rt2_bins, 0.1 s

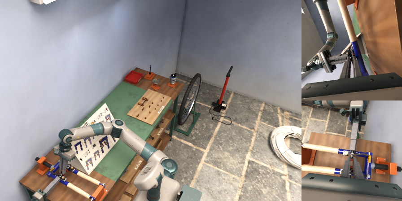R 664 26 127, 0 33 -94, 100 0 0, 11. L 662 79 106, 0 -100 0, 17 0 -98, 9. Base. Camera -181 647 1568, 31 -69 -66, -89 -46 6

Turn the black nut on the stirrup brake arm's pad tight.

0 128 128 128 128 128 128 254 128 128 128 128 128 128 217 128 128 128
